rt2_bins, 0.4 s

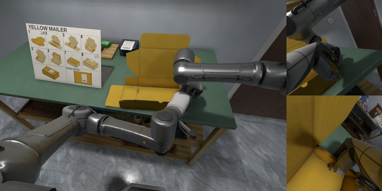R 602 -151 25, -5 23 -97, 6 -97 -23, 10, tips 15 26 134, 25 53 135, 6 52 135, -11 54 131. L 506 -140 74, 43 -35 -83, -81 24 -53, 49, tips 13 -18 134, 25 -83 135, 6 -84 135, -11 -84 131. Base. Camera 127 10 562, 65 8 -76, 12 -99 0

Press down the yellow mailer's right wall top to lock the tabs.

0 128 128 128 126 128 128 178 128 125 128 128 142 128 128 143 128 128 140 129 128 128 128 128 128 128 141 128 128 128 128 128 128 128 128 128 128 128 128 128 128 128
